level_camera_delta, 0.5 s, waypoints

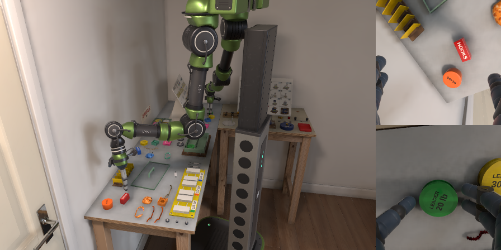R 173 875 2126, 0 100 0, -18 0 -98, 59, tips 0 -39 145, 12 37 147, -12 38 147. L -320 749 1070, -20 94 28, 55 34 -77, 126, tips 0 75 145, 12 -74 147, -12 -74 147. Base. Camera 893, 0 42 91, 100 1 0

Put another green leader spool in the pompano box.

R500500500500500500487t500508500i500492500m500492500 L500500500500500500500 B500500500
